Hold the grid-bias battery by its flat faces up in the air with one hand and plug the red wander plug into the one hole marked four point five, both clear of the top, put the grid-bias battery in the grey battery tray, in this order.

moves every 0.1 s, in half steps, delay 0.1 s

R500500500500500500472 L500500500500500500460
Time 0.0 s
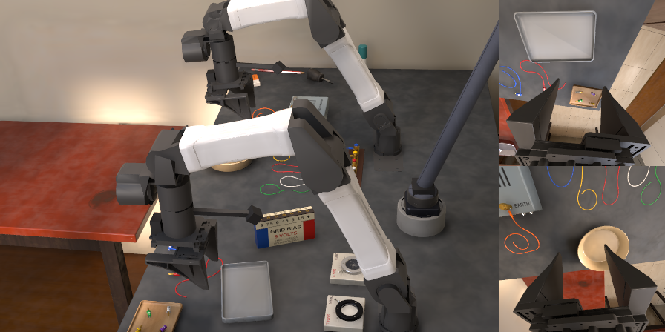C532 R487708642503600499486499401075 L467709495502600500487501401075

R503500488502498500500 L498500502500500502460
R506498473505496503500 L496500507499500506460
R512496443511494506500 L491506514500498510475
R517494412514490509500 L485510523499498516500
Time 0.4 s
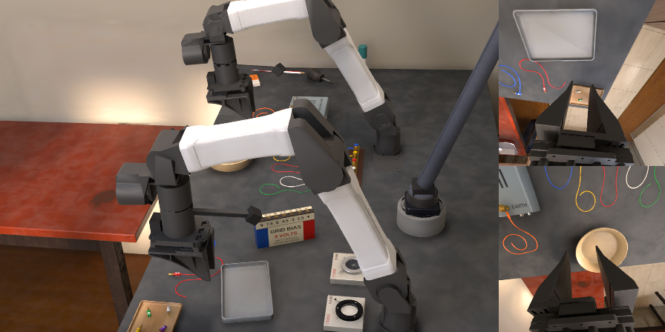C532 R487708637502600502488502401047 L466710497500600500487500401024

R519490392515486515500 L479512532498498520500
R522486386516484520500 L474510537499498522500
R524484389513484525500 L473512539499496522500
R523486390510484529500 L474512537499496522500
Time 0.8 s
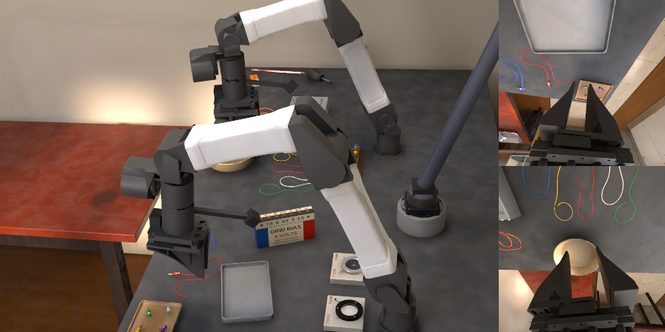C532 R491707612488599511499511401047 L461714504486599500489498401024

R526486389507484532500 L474514535499496522500
R528486389505484534500 L474512533499496522500
R532486390501484535500 L477512532501494523500
R534488391496486536500 L478510534501494523500
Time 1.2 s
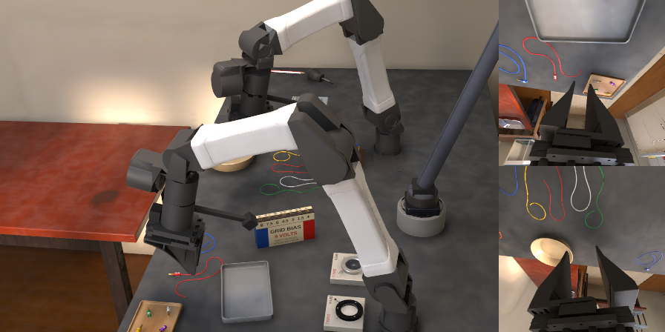C532 R496705590467594511507514401047 L456718510474596500492498400024

R537490391490486537500 L478510534501494523500
R542494390488486536500 L476510536503494523500
R550498390486488536500 L476512536503494523500
R558502392484490535500 L476512536506494522500
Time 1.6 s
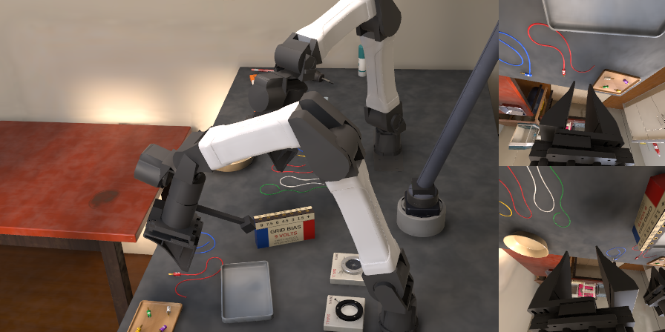C532 R503705571449586502513510401047 L452721516463593500495498400024

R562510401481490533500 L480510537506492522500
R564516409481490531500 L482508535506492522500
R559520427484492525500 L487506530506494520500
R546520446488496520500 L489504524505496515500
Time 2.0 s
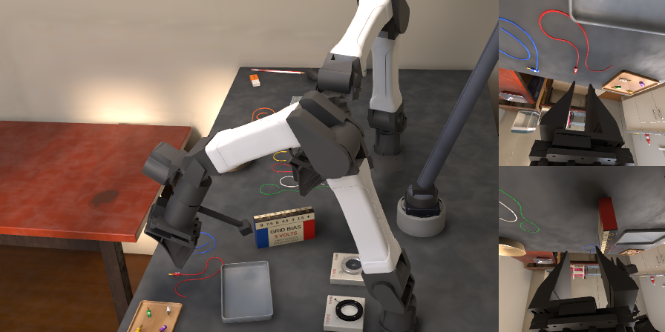C532 R516709553433574489518502402047 L448724522451587502500502400024

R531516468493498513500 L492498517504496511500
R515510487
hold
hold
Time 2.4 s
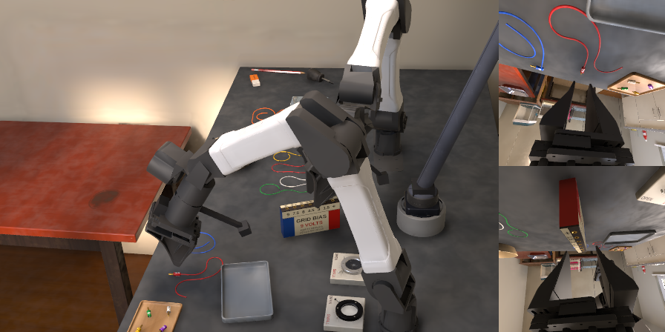C532 R519709549431571486519500402047 L447724524449586502500503400024

R500508502
R501508504500502502505
R511508517490504508500
R521512525483506513500
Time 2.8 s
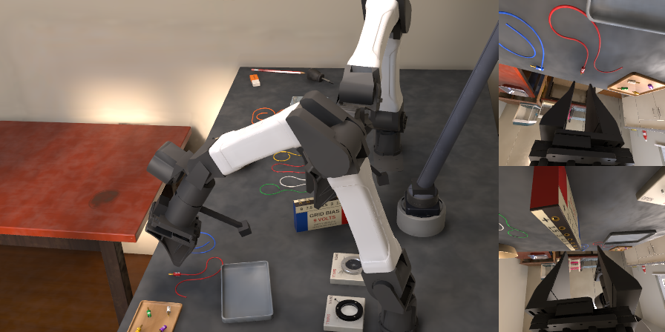C532 R520711551429569485518497402052 L447724524449586502500503400024

R528522522
R524534511
R520542504
R513542505500502502500
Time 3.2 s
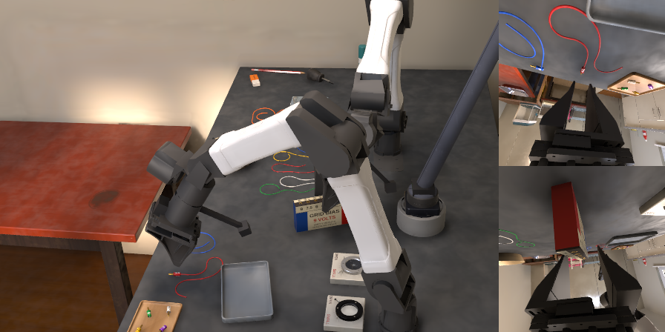C532 R525717553427566483517494402052 L447724524449586502500503400024

R507536504
R505530503
hold
R501514504504500501500
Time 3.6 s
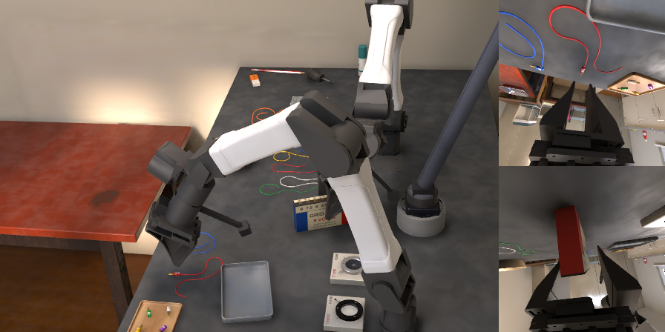C532 R526721553427566483517493402052 L447724524449586502500503400024

R499510504502500500460
R502508502502500500460
R502508502502500500460
R499508504502500500470
